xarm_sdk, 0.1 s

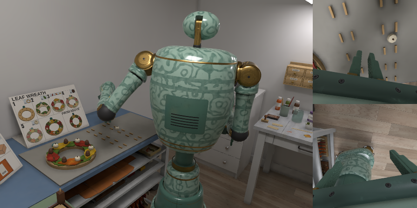R 362 -196 789, 0 0 -100, 0 -100 0, 110. L 166 514 902, -1 0 -100, 68 -73 0, 16. Base. Camera -1131 -106 1530, 92 22 -33, 25 -97 6
right.set_servo_cartesian([361.6, -195.7, 789.0, 180.0, 0.0, 0.0])
right.set_gripper_position(850)
left.set_servo_cartesian([166.0, 514.1, 902.0, -179.8, 0.4, 43.2])
left.set_gripper_position(123)
base.move(0.0, 0.0, 0.0)

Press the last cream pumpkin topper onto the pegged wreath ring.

right.set_servo_cartesian([361.5, -195.9, 789.0, 180.0, 0.0, 0.0])
left.set_servo_cartesian([215.2, 498.0, 892.3, -180.1, 0.2, 43.1])
base.move(0.1, -0.1, 0.0)
